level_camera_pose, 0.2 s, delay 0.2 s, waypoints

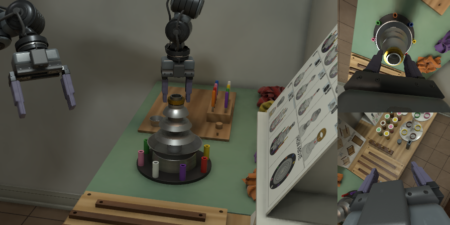R -248 364 870, 31 77 -56, -88 0 -48, 94. L 35 485 1258, 0 100 0, 100 0 9, 59. Camera 1561, 1 39 92, 100 -2 0
R438591467531577444412500452094 L509621565500600500600500509059

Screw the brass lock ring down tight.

L509621565500600500562500578045
